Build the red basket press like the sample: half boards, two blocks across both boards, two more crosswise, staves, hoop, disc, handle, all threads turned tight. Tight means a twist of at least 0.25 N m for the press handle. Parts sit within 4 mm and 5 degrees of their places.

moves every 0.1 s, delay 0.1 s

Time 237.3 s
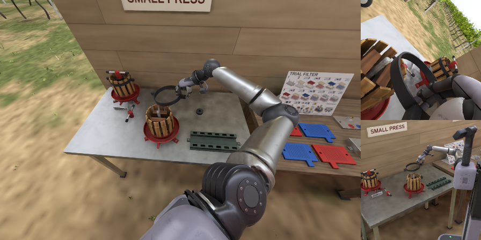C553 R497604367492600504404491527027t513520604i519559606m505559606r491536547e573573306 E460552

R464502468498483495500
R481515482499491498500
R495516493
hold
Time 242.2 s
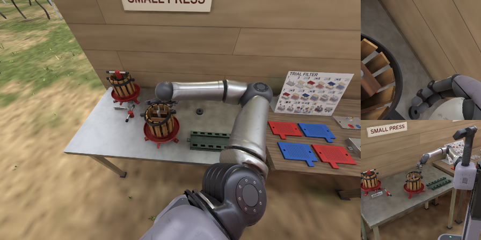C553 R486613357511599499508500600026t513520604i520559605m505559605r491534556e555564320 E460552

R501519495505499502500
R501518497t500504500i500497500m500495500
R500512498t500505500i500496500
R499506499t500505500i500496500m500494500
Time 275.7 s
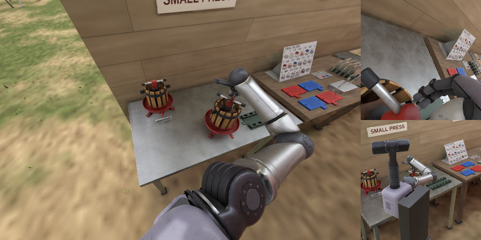C553 R566609373502600499565500576044t513511605i520567606m506567605r492534554e584586290 E460552

hold
R499498500r500500501
hold
hold
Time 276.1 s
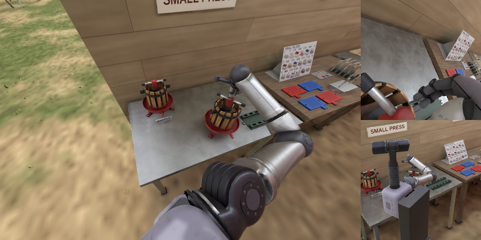C553 R566608373501600499565500576043t513511605i520567606m506567605r492534555e584586291 E460552

hold
hold
hold
R500500499
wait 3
R495499488t500504500i500496500m500495500
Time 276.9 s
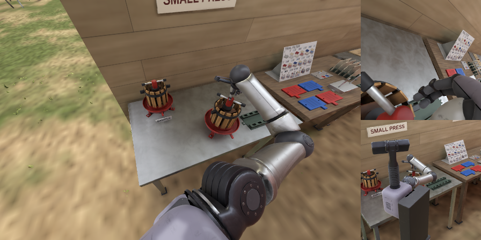C553 R566608373502600499565500576043t513511605i520567606m506567605r492534556e584586290 E460552

R492499476501500501500t500512500i500488500m500488500
R490499466t500512500i500488500m500488500
R490501466t500512500i500487500m500487500
R488505478t500510500i500494500m500494500
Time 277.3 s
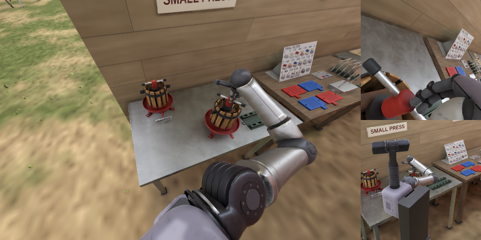C553 R564608365501600500565500576022t513522605i520556606m506556606r492534556e585589286 E460552

R485510493t500504500i500494500m500494500
R481514506i500498499m500498499
R479515514t500505498i499495498m499496498r500500499
R480511521t500502500i500499500m500499500r500500499
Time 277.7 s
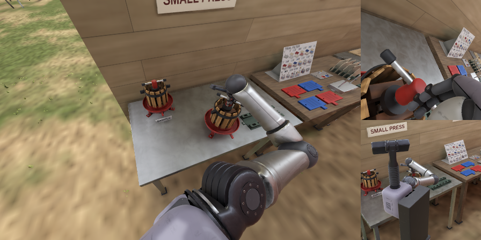C553 R558612363501600500565500576008t513528604i520548605m505549605r492534555e585589286 E460552

R483505528r500500501
R491501538m500501501r500500501
R503500546
R520500544
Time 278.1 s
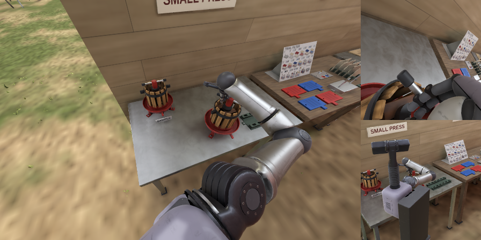C553 R555614375501600499565500576005t513529605i520549606m505545604r492534556e582583296 E460552

R536501536
R547501517m500503501
R551499496m500503501
R545499475
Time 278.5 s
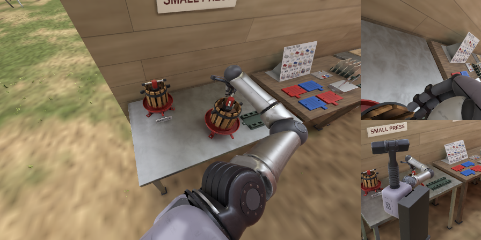C553 R567614384500600499565500576007t513530605i520549606m505548605r492534556e580581297 E460552

R533499460e515528461
R513500451
R494500448m500499500
R473500456t498500500
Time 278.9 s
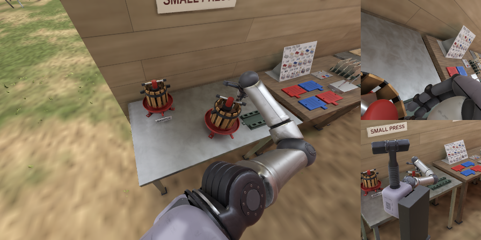C553 R577614371500600500565500576006t514531605i520549606m505550606r492534556e585590285 E460552

R458500469t498499500
R449500490
R448501509
R457501529t500498500
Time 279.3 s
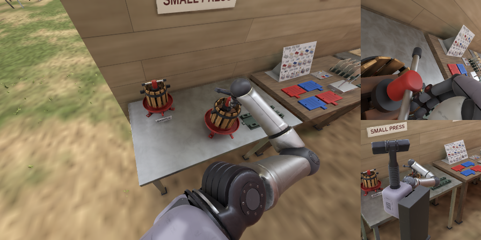C553 R561615363501600500565499576006t511531604i520549606m505549606r492534556e586591283 E460552

R469501543t501499500
R491500550t501500500
R511501550
R532501540
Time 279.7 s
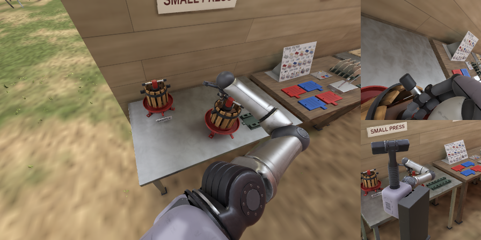C553 R555615376501600499565500576005t512530604i520548606m505546605r492534556e582585294 E460552

R544500525m501503501
R550499502m500502500
R548499483m500502500
R537500465e514528464
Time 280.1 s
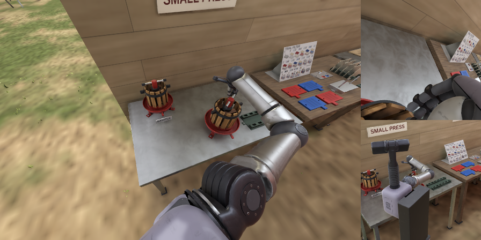C553 R570615383500600499565500576006t512530604i520548606m505549605r492534556e581583296 E460552

R522500453
R500500448
R481499451m500499500
R462500465t499498500
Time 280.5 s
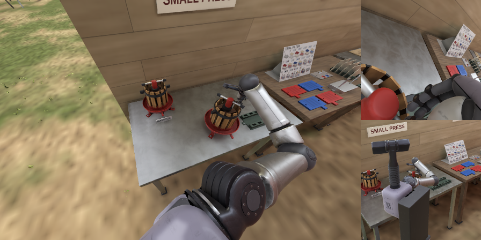C553 R576615368500600500565500576005t513531604i520548606m505549605r492534556e585592283 E460552

R452500481
R448501503
R452501522t500498501
R465501539
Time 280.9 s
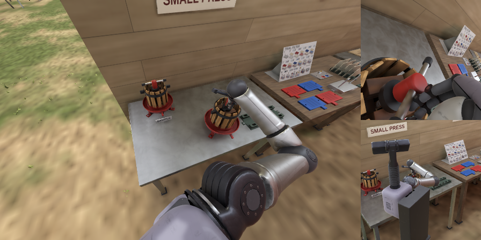C553 R558616364501600500565500576006t512530604i520549606m505548605r492534556e585591285 E460552

R482500548t501500500
R505500550m500502501
R524501545
R540501530m500504501
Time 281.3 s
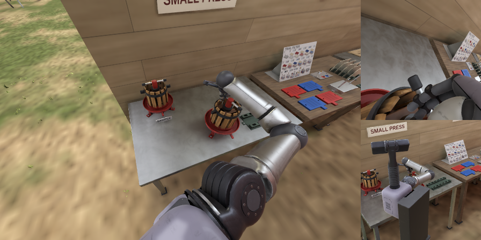C553 R556616378501600499565500576005t513530604i520548606m505546605r492534556e581584296 E460552

R549500512
R549499489
R543499472e513527467
R527500457
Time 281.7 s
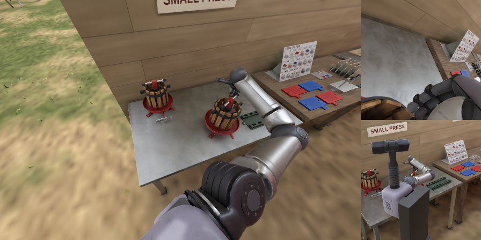C553 R572616382500600499565500576007t513530604i520548606m505549605r492534556e582585294 E460552

R509500449m501500500
R487500450t497499501m500499500
R470499458
R455500475
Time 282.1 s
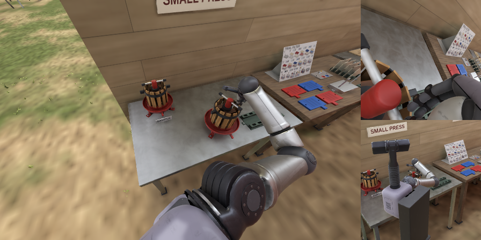C553 R574616366501600500565499576006t513531604i520548606m505549605r492534556e586594281 E460552

R448501494
R450501516
R459501533t500498500
R476500546t501500500
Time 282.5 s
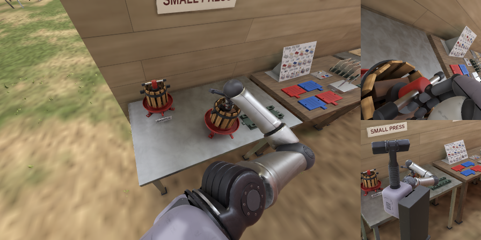C553 R558617364501600500565500576006t512530605i520549606m505548605r492534556e585593284 E460552

R496500551
R518501547
R534501537
R546500518m501502501
